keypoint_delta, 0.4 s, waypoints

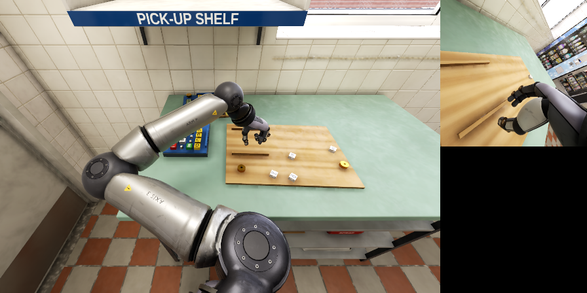R 107 378 408, -1 100 0, 96 1 28, 31, tips 13 17 105, 20 61 105, 6 61 105, -9 34 55. Base. Head -67 45. Camera 458, 0 70 71, 100 0 0

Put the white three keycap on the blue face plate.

R549507431500500536505499464t500500500i500500500m500500501r500500500 B500500500
